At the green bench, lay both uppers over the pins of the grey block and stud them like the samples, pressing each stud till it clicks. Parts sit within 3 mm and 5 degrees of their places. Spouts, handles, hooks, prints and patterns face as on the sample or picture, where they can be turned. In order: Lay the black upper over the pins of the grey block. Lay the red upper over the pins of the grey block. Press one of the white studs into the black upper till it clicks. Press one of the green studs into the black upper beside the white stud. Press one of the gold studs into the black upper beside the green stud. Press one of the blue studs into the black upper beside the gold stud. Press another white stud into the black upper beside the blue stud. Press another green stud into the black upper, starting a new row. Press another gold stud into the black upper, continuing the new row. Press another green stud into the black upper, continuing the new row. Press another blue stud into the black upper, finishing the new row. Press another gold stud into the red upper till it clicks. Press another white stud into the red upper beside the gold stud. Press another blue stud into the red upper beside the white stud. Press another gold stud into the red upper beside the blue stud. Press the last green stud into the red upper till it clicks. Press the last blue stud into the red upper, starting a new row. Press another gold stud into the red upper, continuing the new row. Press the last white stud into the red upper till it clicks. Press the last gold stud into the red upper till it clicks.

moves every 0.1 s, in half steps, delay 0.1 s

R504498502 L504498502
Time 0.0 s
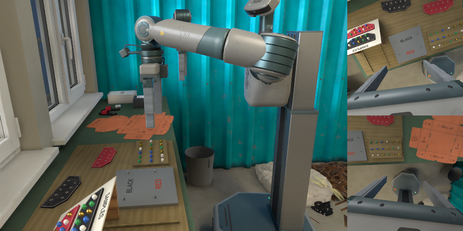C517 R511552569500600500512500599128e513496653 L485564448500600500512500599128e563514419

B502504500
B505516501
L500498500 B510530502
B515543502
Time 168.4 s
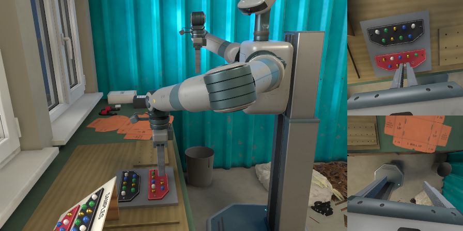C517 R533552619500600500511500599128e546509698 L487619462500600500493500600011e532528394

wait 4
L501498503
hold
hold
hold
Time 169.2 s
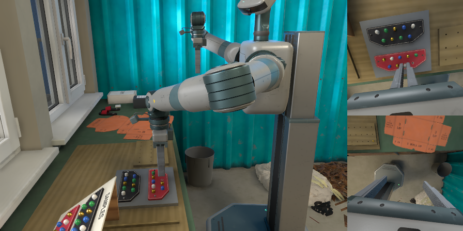C517 R533552619500600500511500599128e546509698 L487620463500600500493500600011e531528394

L504510502
L504520500
L504524500
L502520501
L502518501
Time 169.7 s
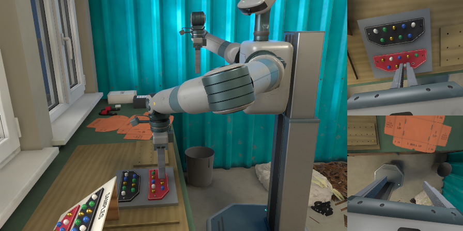C517 R533552619500600500511500599128e546509698 L487622463500600500493500600011e531529394

L503520499
L505528498
L506532496
L506534496
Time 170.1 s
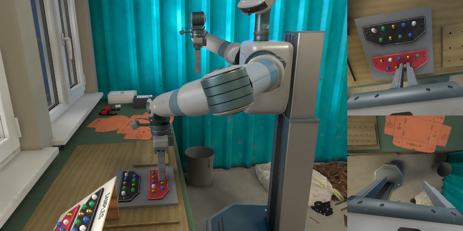C517 R534551619500600500511500599128e546509698 L487625463499600500493500600011e530530394

hold
hold
hold
L505518498
L504506502
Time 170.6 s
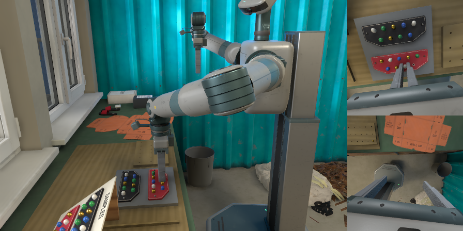C517 R534552619500600500511500599128e546509698 L487625463499600500493500600011e530531394

L504500502
L504498502500500500510
L504498502500500500509
hold
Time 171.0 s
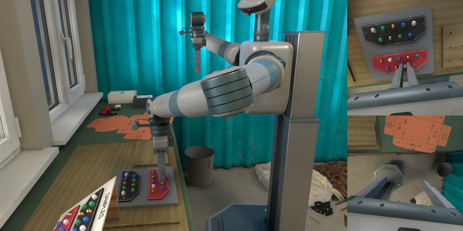C517 R533552619500600500511500599128e546509698 L487625463500600500493500600021e530531394

hold
L502494501
L501476503
L500458513500500500504e493480505
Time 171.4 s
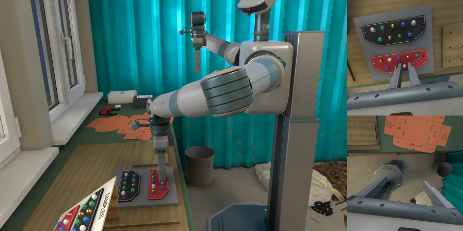C517 R533551619500600500511500599128e546509698 L487625463500600500493500600020e530531394

L499452542e466470523
L499460578
L497476608
L496488623
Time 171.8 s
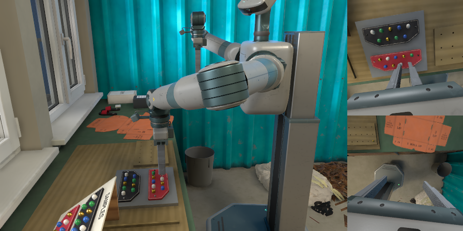C517 R534551619500600500511500599128e546509698 L487618469500600500493500600024e526527397

L495496630e388484598
L496498632e391486604
L496498632e397488609
L498498633e405494613
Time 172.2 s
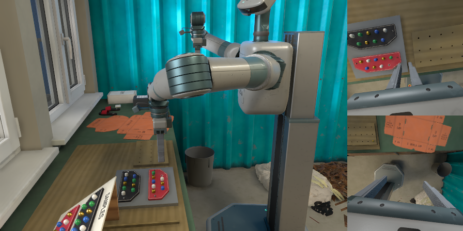C517 R533552619500600500511500599128e546509698 L486617493500600499493501600024e503523417

L496498632e412496621
L496500632e420500623
L496498632e429500623
L496498632e437500629
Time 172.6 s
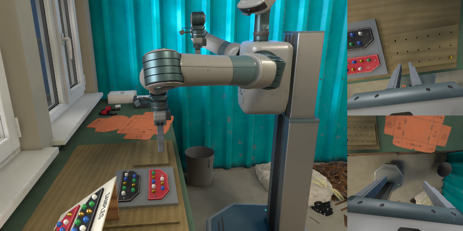C517 R533552619500600500511500599128e546509698 L485617512500600499493501600024e492523432

L496498632
L496500632
L495500630
L497504626
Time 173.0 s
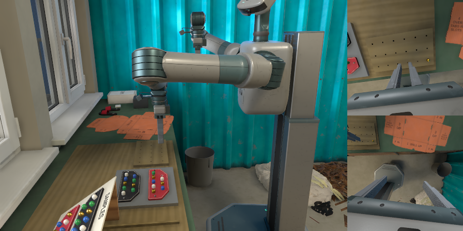C517 R533552619500600500511500599128e546509698 L484617535500600499493501600024e482523455

L497514604
L498526575
L500534540e492524547
L499536515
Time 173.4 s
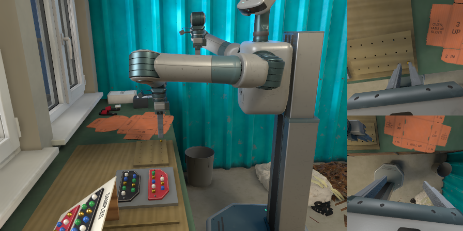C517 R533552619500600500511500599128e546509698 L483619554501600499493501600024e477526473

L501530503
L501522498
L501514498
hold
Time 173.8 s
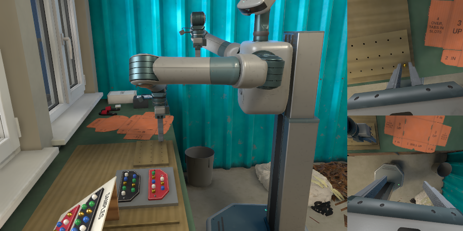C517 R533552619500600500511500599128e546509698 L483625556500600500493500600024e477529476

hold
hold
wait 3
L502498496
L503498495
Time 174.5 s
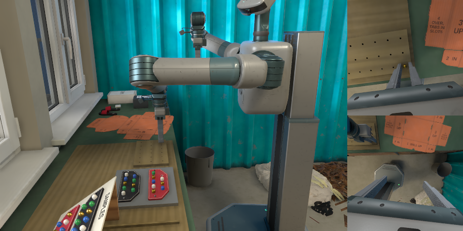C517 R533552619500600500511500599128e546509698 L483626556500600500493500600024e477530476

hold
hold
hold
hold
L501500498500500500476
